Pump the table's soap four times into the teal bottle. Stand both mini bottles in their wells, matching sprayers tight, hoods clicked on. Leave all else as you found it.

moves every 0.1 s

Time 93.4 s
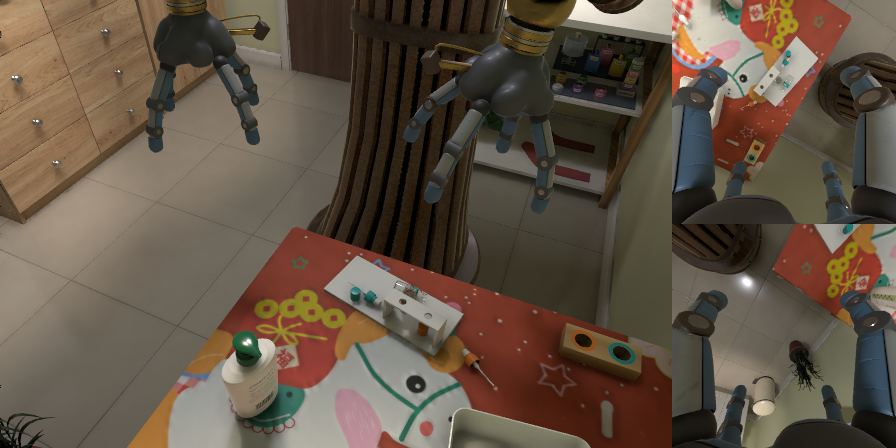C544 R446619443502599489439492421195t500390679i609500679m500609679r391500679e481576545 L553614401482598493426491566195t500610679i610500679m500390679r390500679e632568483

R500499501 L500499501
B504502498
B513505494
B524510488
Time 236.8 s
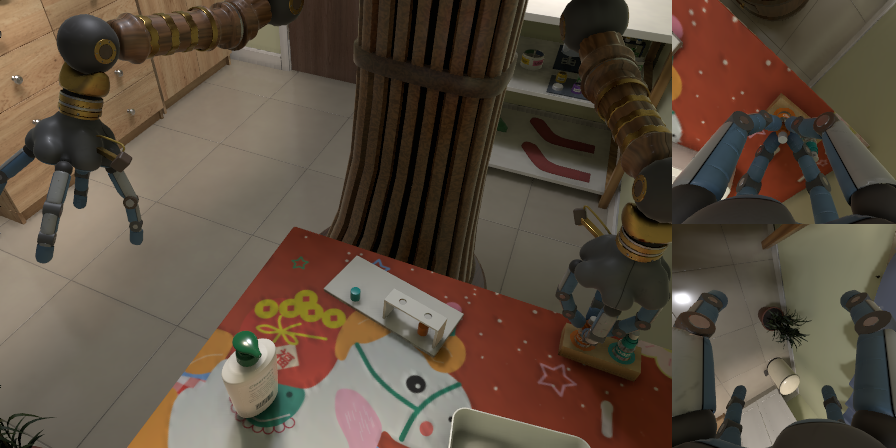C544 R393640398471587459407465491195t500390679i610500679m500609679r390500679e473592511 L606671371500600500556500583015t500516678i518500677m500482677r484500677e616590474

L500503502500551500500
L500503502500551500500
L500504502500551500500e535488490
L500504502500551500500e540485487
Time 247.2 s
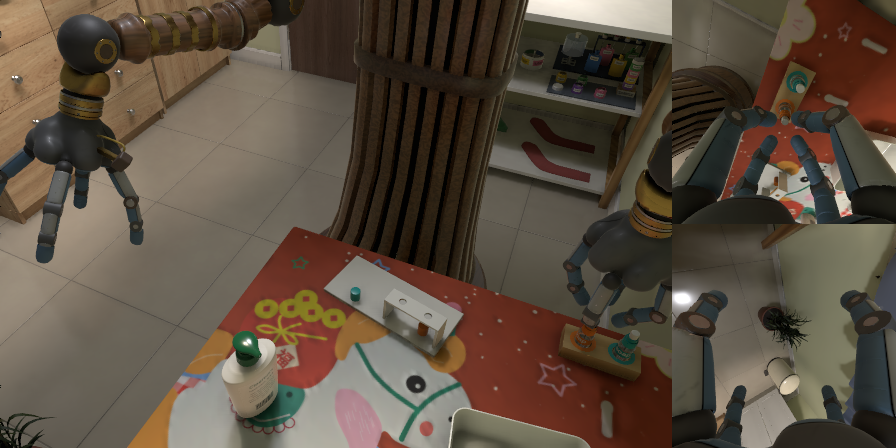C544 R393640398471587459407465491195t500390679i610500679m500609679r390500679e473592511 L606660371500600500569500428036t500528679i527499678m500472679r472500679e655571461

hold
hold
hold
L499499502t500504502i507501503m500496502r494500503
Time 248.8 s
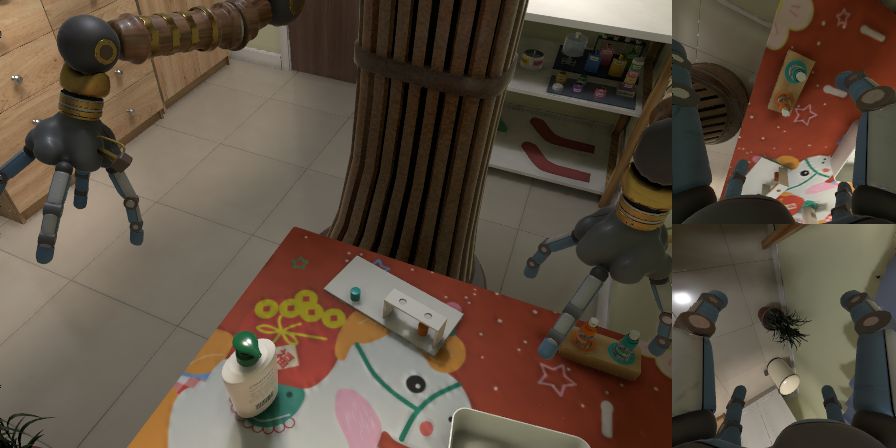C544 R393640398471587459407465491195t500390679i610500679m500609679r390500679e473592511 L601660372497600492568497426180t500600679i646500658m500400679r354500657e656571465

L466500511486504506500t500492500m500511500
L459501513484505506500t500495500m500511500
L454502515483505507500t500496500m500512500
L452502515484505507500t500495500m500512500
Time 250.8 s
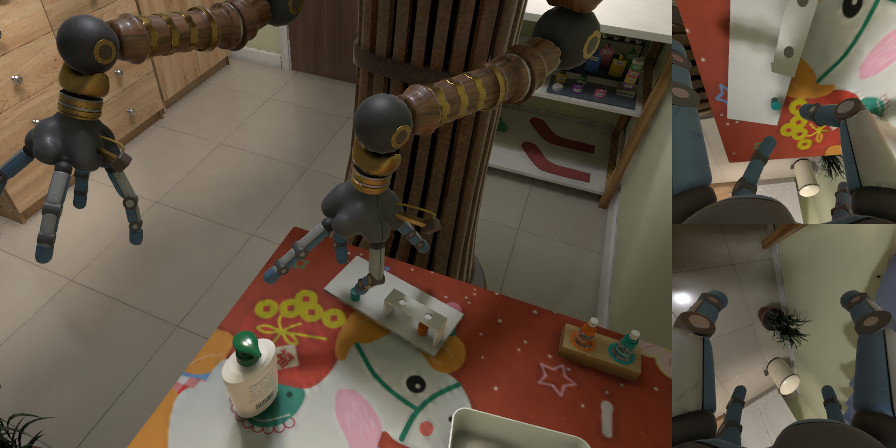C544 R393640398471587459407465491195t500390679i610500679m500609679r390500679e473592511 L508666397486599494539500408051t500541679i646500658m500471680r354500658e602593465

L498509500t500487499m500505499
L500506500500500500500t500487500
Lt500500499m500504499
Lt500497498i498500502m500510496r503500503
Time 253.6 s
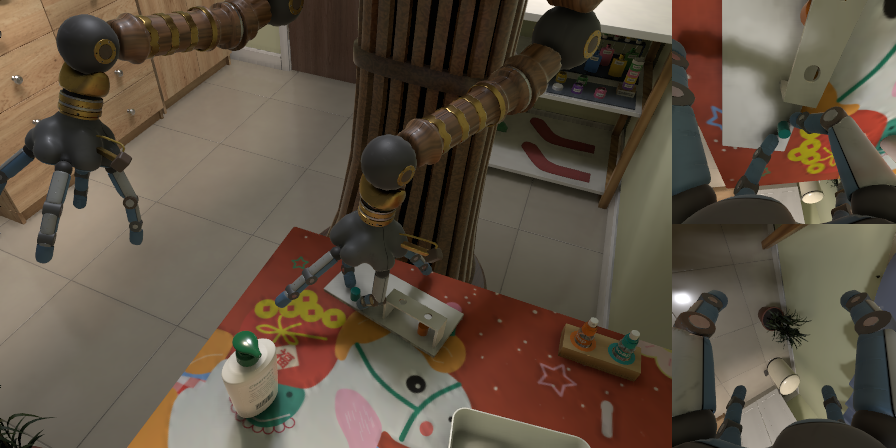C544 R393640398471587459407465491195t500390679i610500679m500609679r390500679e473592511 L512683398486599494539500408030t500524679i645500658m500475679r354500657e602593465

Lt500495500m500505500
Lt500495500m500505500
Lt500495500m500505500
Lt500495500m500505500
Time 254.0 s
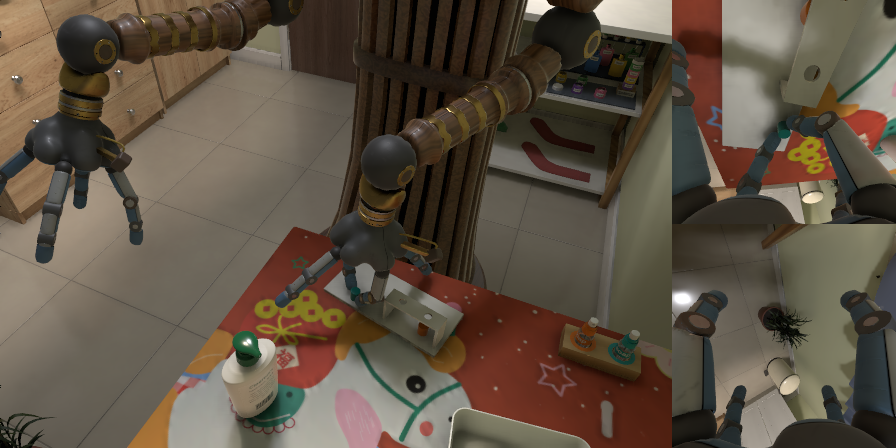C544 R393640398471587459407465491195t500390679i610500679m500609679r390500679e473592511 L512683398486599494539500408019t500519679i645500658m500480679r354500657e602593465

Lt500495500m500505500
Lt500499500m500501500
Lt500496497i498500502m500507496r502500502
Lt500491494i494500505m500514491r507500506
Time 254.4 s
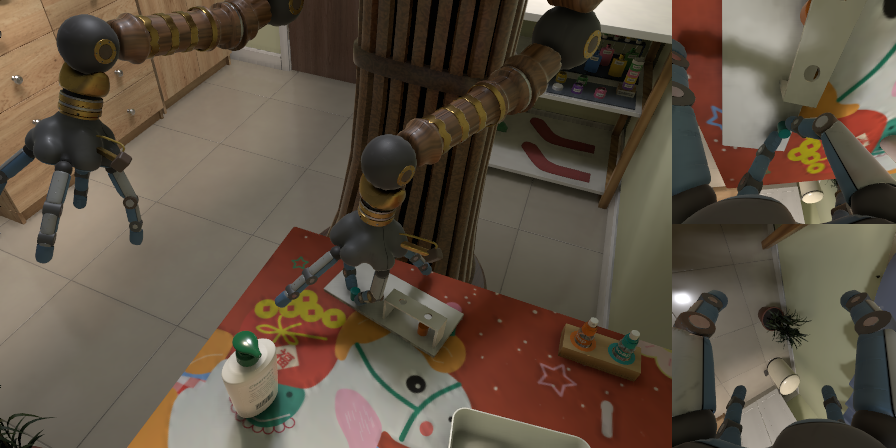C544 R393640398471587459407465491195t500390679i610500679m500609679r390500679e473592511 L512683398486599494539500408014t500516679i645500658m500482679r355500658e602593465

Lt500488493i492500506m500518489
L500495500i492500506r508500506
L500490500i492500506m500516491r508500506
L501486501i492500505r508500506
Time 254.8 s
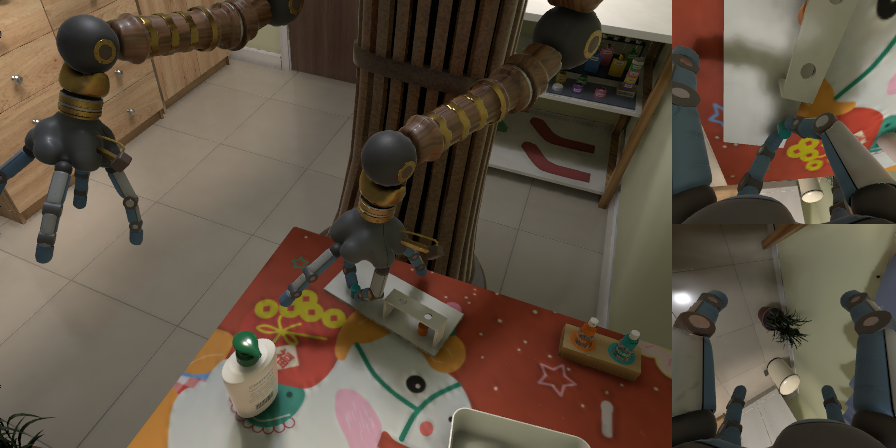C544 R393640398471587459407465491195t500390679i610500679m500609679r390500679e473592511 L512680398486599494539500408013t500516678i635500666m500484678r365500666e602593465

L501484501i492500505r508500505
L501485501i492500505r508500505
L501488501i492500505r508500505
L500493500i492500504r508500505
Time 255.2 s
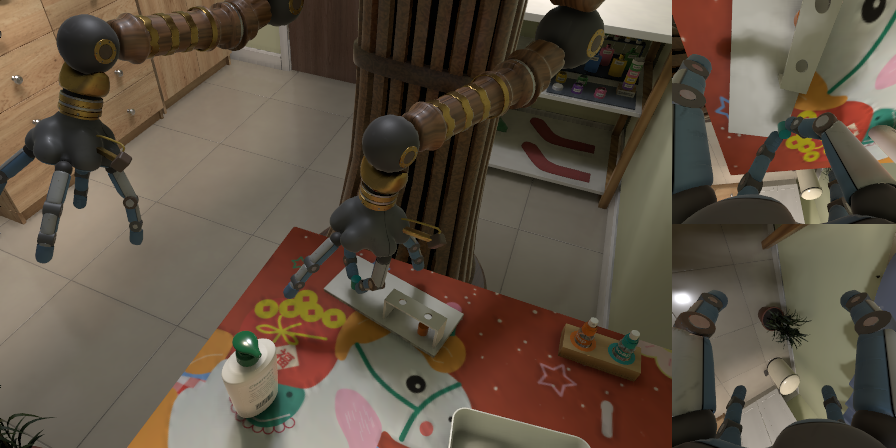C544 R393640398471587459407465491195t500390679i610500679m500609679r390500679e473592511 L512674398486599494538500408013t500516678i625500672m500484678r374500672e603592466

Li492500504r508500504
Li493500504
hold
L501498501i496500502r504500502
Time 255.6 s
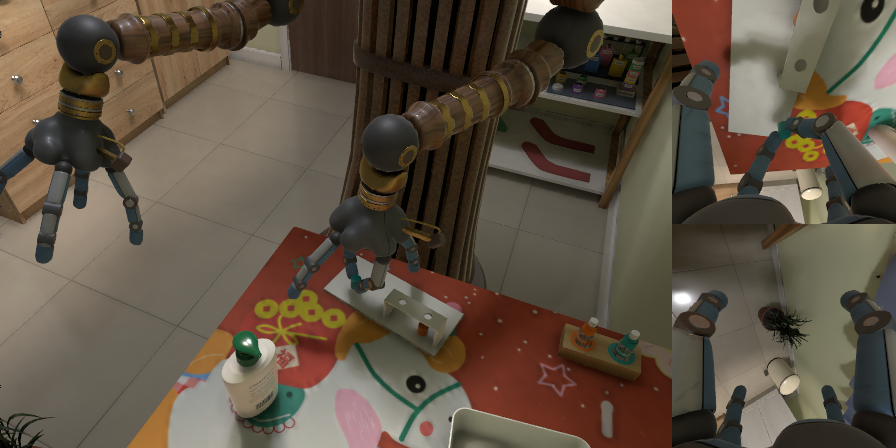C544 R393640398471587459407465491195t500390679i610500679m500609679r390500679e473592511 L512674397486599494538500408013t500516678i618500676m500484678r381500676e603592466

L502489501499499500500
L504480500498498501500
L511477498495494502500
L519478497492490502500
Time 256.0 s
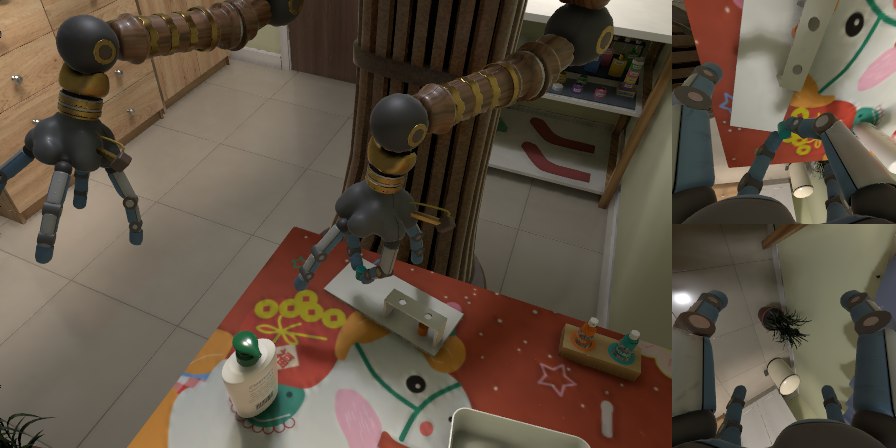C544 R393640398471587459407465491195t500390679i610500679m500609679r390500679e473592511 L515666397485598488545496411013t500516678i615500677m500484678r384500677e608592467

L529480494490487503500
L537482492490485504500
L541486490490484505500
L542490490490484506500
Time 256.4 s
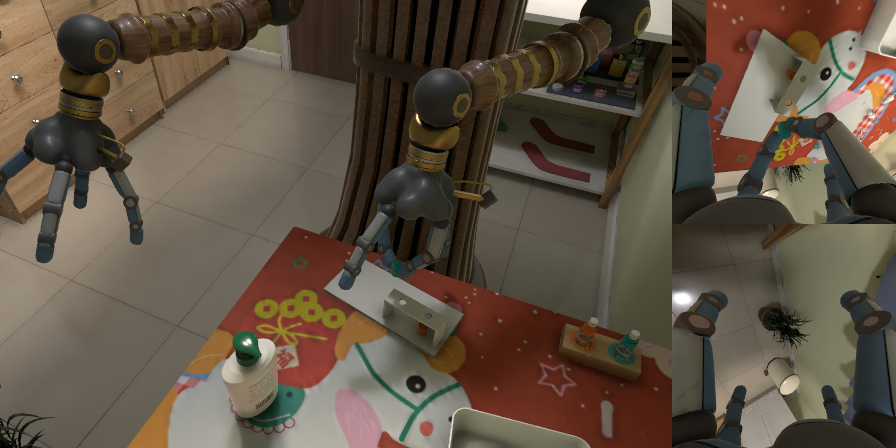C544 R393640398471587459407465491195t500390679i610500679m500609679r390500679e473592511 L531658392483594469565487425013t500516678i615500677m500484678r384500677e624587474

L544494489491485506500
L544497489493485506500
L544498489494485506500
L544498489495485506500
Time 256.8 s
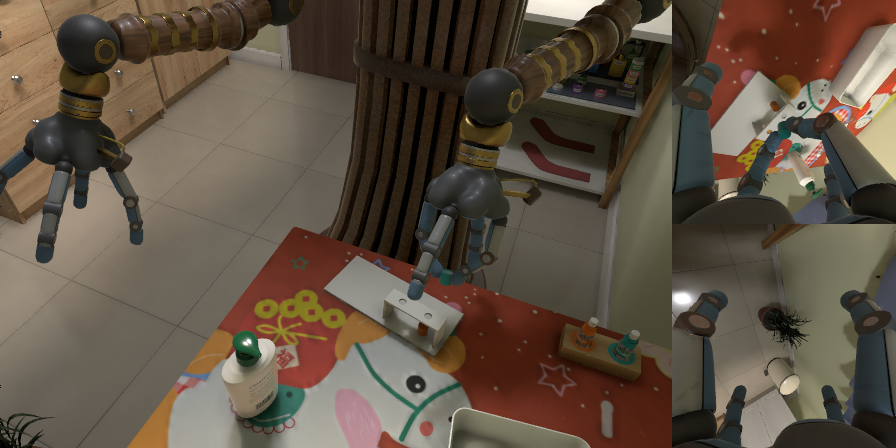C544 R393640398471587459407465491195t500390679i610500679m500609679r390500679e473592511 L548657387483589458580487441013t500516678i616500677m500484678r384500677e637581485

L544497489497485506500
L544498489499485506500
L544498488501485506500
L544498488502485505500
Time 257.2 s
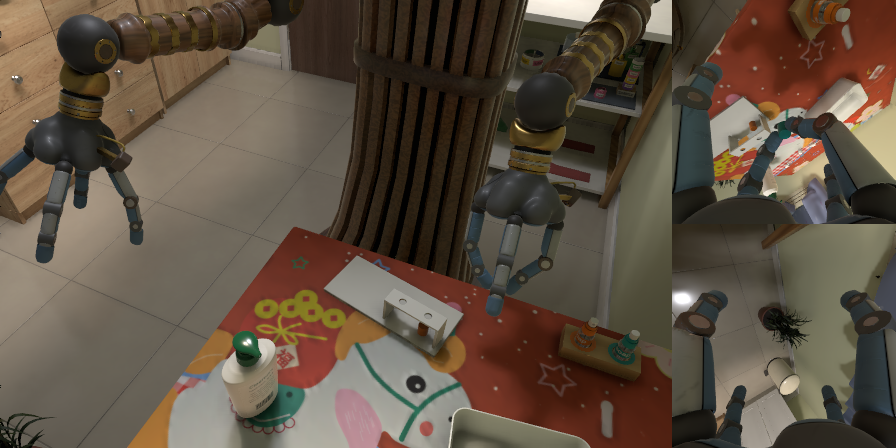C544 R393640398471587459407465491195t500390679i610500679m500609679r390500679e473592511 L570656380486587453593496464013t500516678i616500677m500484678r384500677e642576494

L543497488503486504500
L543497488505486504500
L543497488507485503500
L544497487508484502500
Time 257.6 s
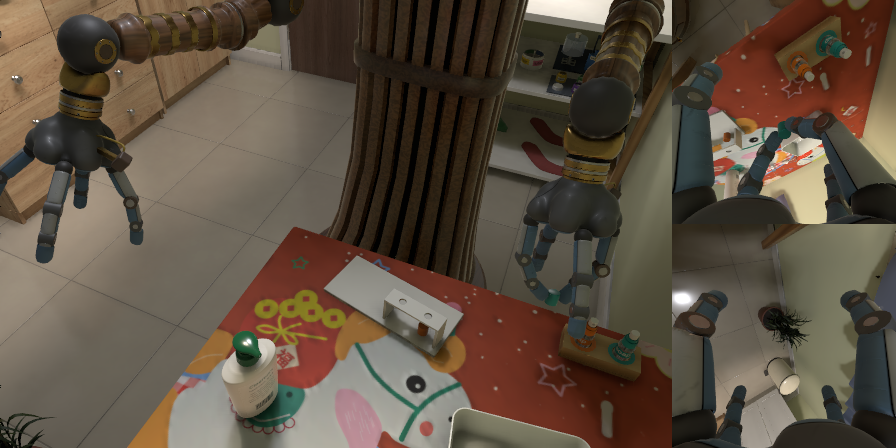C544 R393640398471587459407465491195t500390679i610500679m500609679r390500679e473592511 L587655375490590457599503483013t500516678i616500677m500484678r384500677e642575496

L543497487510484502500
L542496487511485501500
L541495488511486500500e488512479
L539495488510486499500
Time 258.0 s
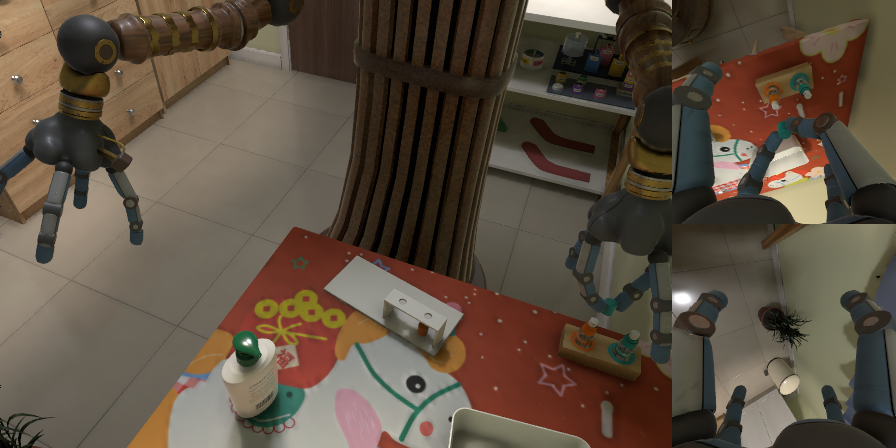C544 R393640398471587459407465491195t500390679i610500679m500609679r390500679e473592511 L609654369497596472599506510013t500516678i616500677m500484678r384500677e638579490

L534496490509487498500t500488493m500515492
L526498492509489498500
L517504495507491498500
L510509497505493497500
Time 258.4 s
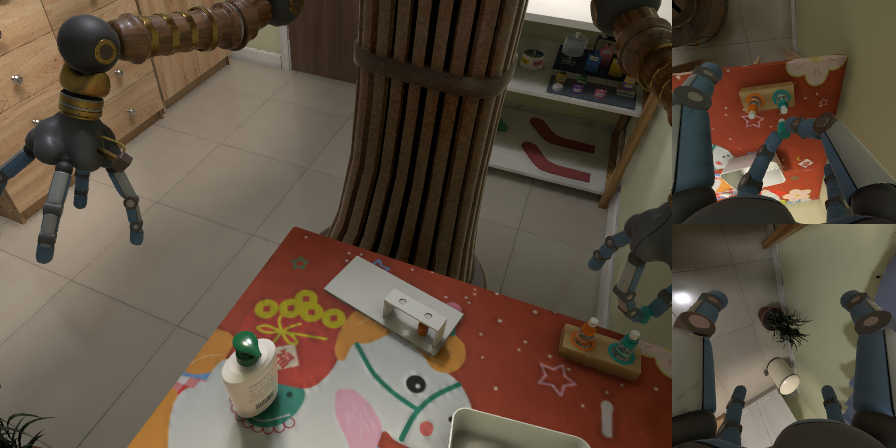C544 R393640398471587459407465491195t500390679i610500679m500609679r390500679e473592511 L619655365502599484597502526013t500515678i616500677m500483678r384500677e630584481

L505511499
L501510501500499499500
L500506501
hold
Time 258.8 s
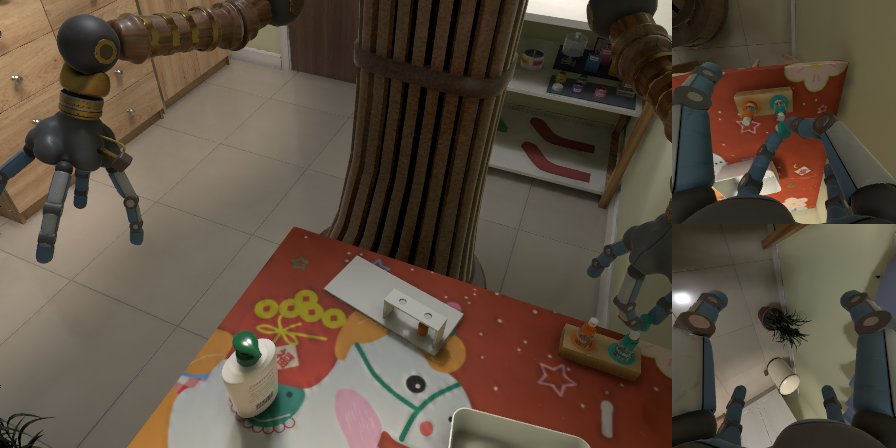C544 R393640398471587459407465491195t500390679i610500679m500609679r390500679e473592511 L620659365504599485596501528013t500515678i616500677m500483678r384500677e628585479

hold
hold
hold
hold
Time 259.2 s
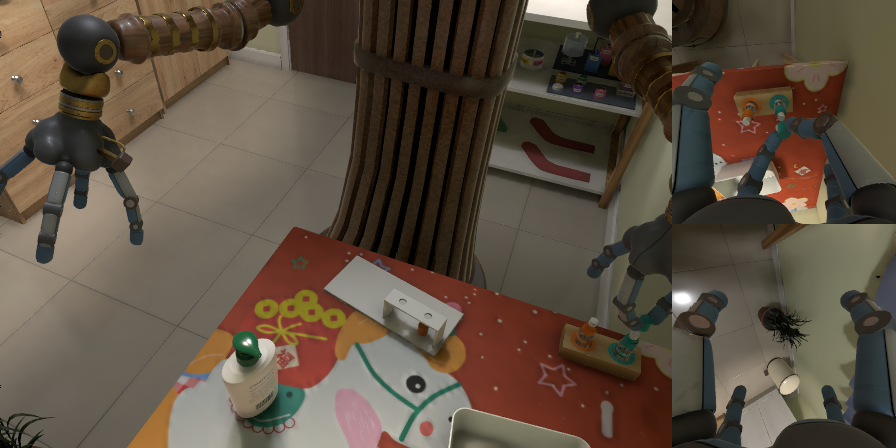C544 R393640398471587459407465491195t500390679i610500679m500609679r390500679e473592511 L620659365504599485596500528013t500515678i616500677m500483678r384500677e628585479

hold
hold
hold
L499498502
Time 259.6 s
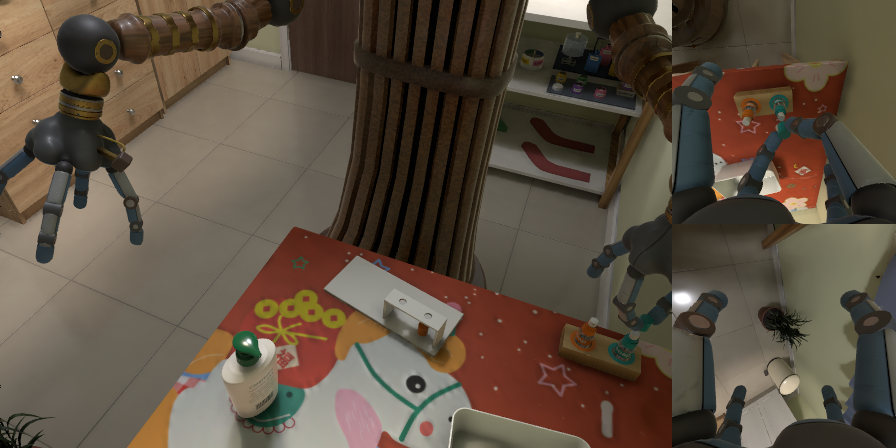C544 R393640398471587459407465491195t500390679i610500679m500609679r390500679e473592511 L620658365504599485596500528013t500515678i616500677m500483678r384500677e628585479

hold
hold
hold
L499503501501500500500
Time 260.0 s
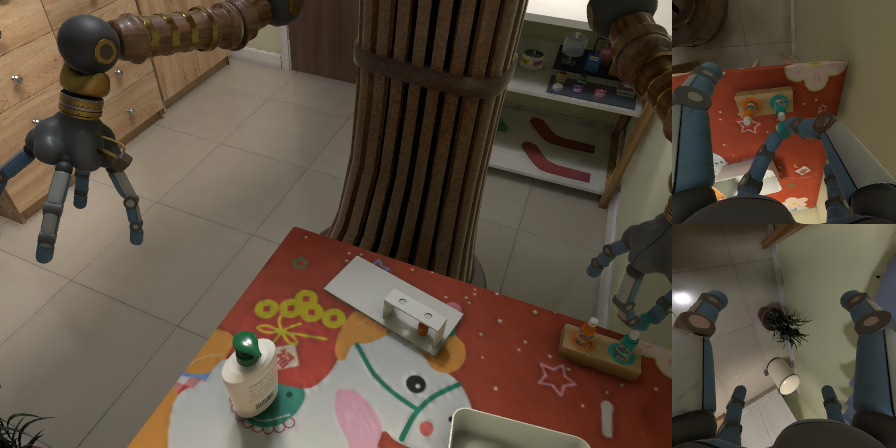C544 R393640398471587459407465491195t500390679i610500679m500609679r390500679e473592511 L620658365504599485596500528013t500515678i616500677m500483678r384500677e629585479

L499506501
L499507501
L499507501
L499506501500500500500
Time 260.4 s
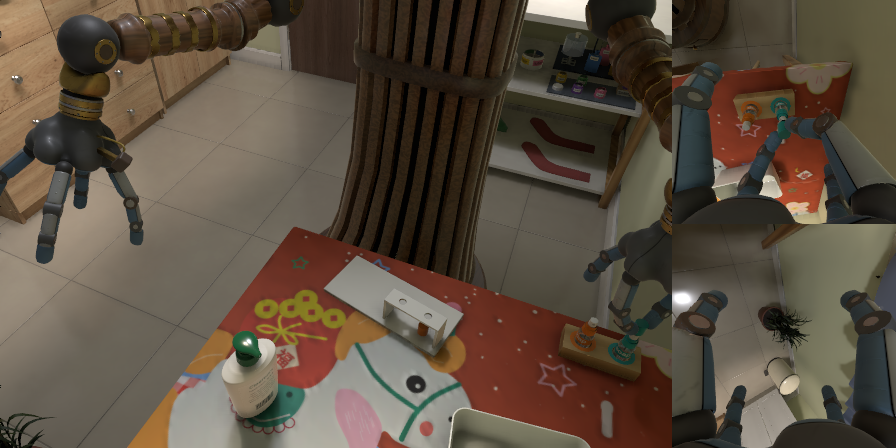C544 R393640398471587459407465491195t500390679i610500679m500609679r390500679e473592511 L620662365504599486596500528013t500515678i616500677m500483678r384500677e628586478

L499506501
L500506501
L500506501
L500506501m500516491
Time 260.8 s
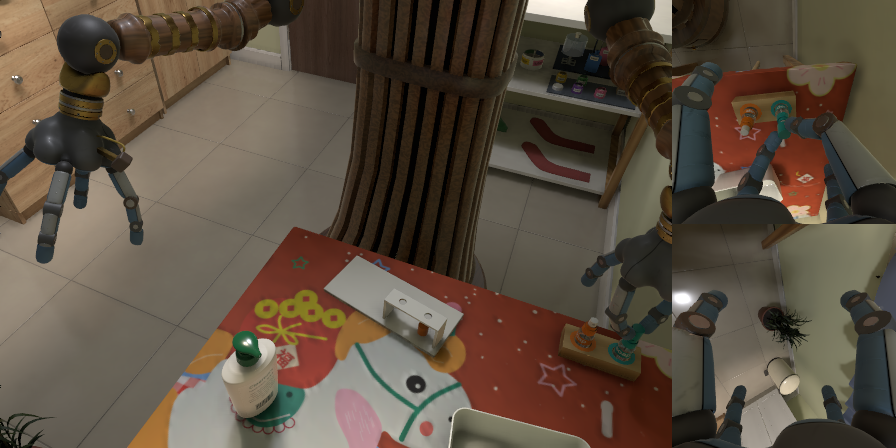C544 R393640398471587459407465491195t500390679i610500679m500609679r390500679e473592511 L620665365504599487596500528013t500515678i616500677m500483678r384500677e627586478

L500507501
L500506501
L500505502
hold
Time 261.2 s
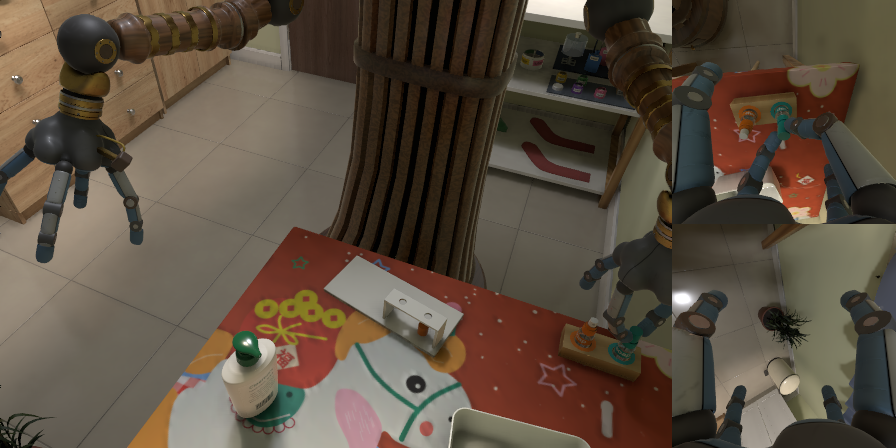C544 R393640398471587459407465491195t500390679i610500679m500609679r390500679e473592511 L620667365504599486596500528012t500514677i616500677m500482679r384500677e627586478

L500504501t500490495
hold
hold
L500499501
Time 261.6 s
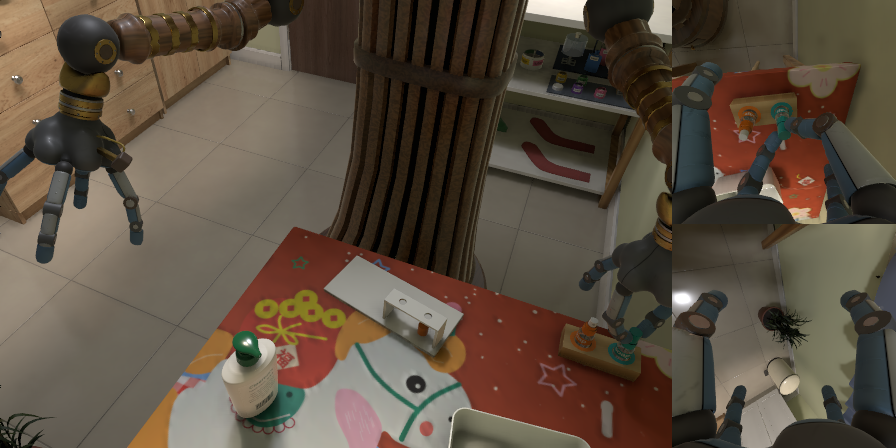C544 R393640398471587459407465491195t500390679i610500679m500609679r390500679e473592511 L620667365504599486596500528013t500515678i616500677m500483678r384500677e627586478

hold
hold
hold
L500499501
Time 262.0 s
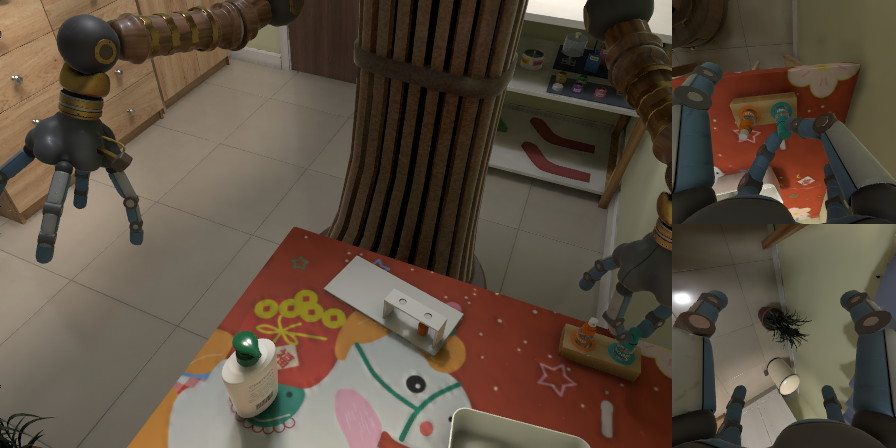C544 R393640398471587459407465491195t500390679i610500679m500609679r390500679e473592511 L620667365504599486596500528013t500515678i616500677m500483678r384500677e627586478

hold
hold
hold
Lm501516491
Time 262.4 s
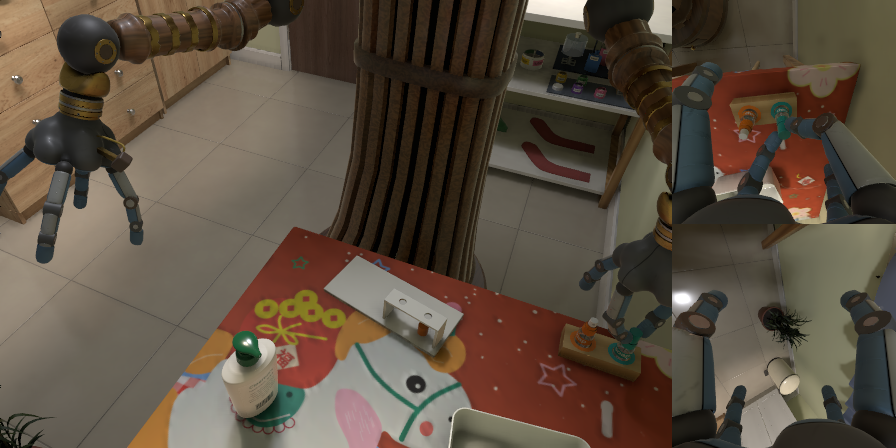C544 R393640398471587459407465491195t500390679i610500679m500609679r390500679e473592511 L620667365504599487596500528013t500515678i616500677m500483678r384500677e627586478

Lt500495497m500508496
Lt500501500m499500500
Lm500499500
Lt500501500m500498500
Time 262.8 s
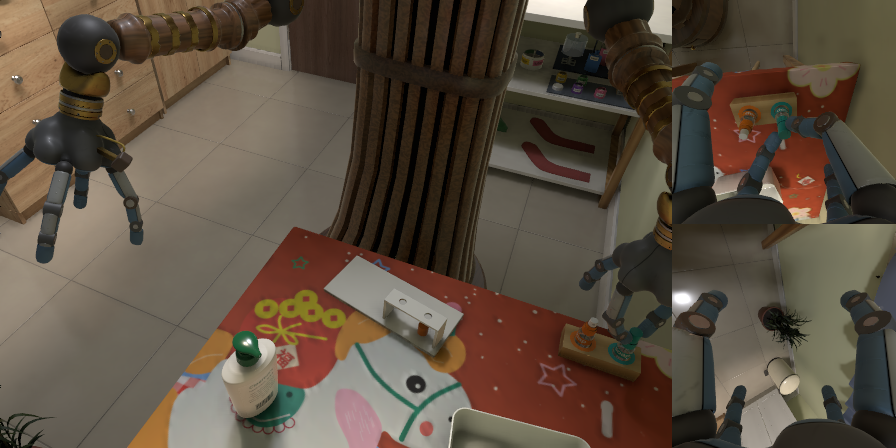C544 R393640398471587459407465491195t500390679i610500679m500609679r390500679e473592511 L620667365504599487596500528016t500517679i616500677m499482679r384500677e627586478

Lt500502500m500498500
Lt500503500m500497500
Lt500508500i514500493m500493500r486500493
Li521500489m500494500r483500491
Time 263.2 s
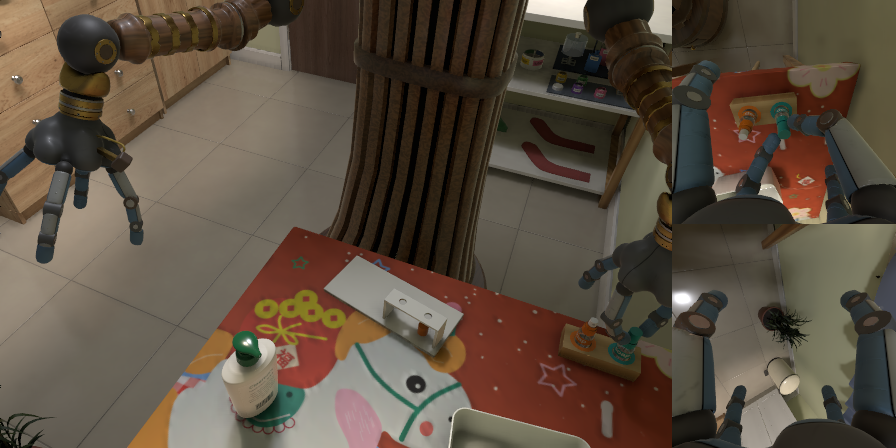C544 R393640398471587459407465491195t500390679i610500679m500609679r390500679e473592511 L620667365504599487596500528026t500522679i622500674m500477678r377500674e627586478

Li518500490r483500490
Li515500489r487500491
L500498501i509500492r489500491
L500496502i509500492r489500491
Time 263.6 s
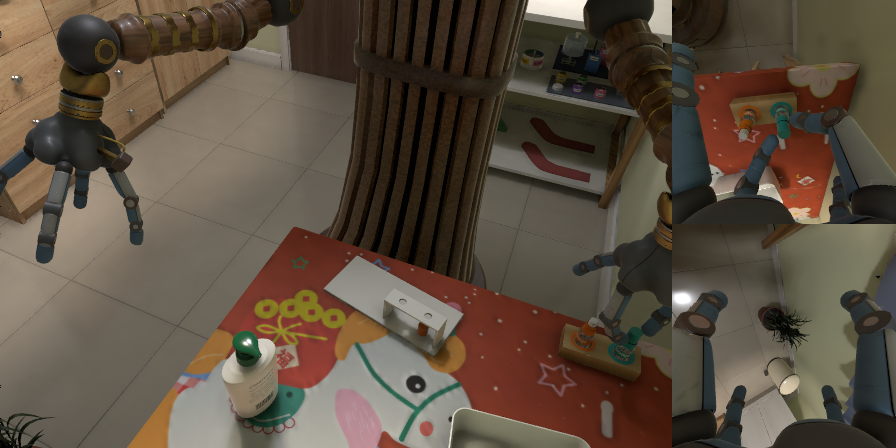C544 R393640398471587459407465491195t500390679i610500679m500609679r390500679e473592511 L620667365504599487596500528032t500525679i641500662m500474679r361500663e627586478

L500491501503500500500i506500495
L500485500506500502500r495500496
L499484499508500503500
L499486498509500502500r499500499
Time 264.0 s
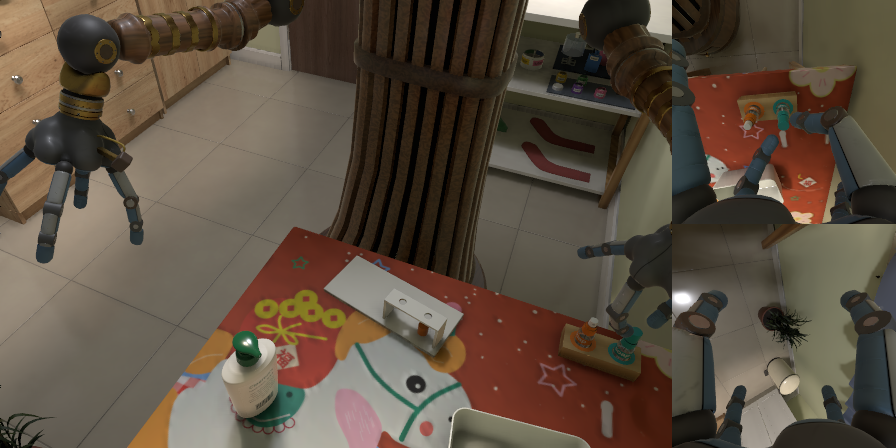C544 R393640398471587459407465491195t500390679i610500679m500609679r390500679e473592511 L620661365501600496596500528032t500525679i646500658m500474679r354500658e624588473

L499490499507500501500
hold
L501499502500500500500
hold
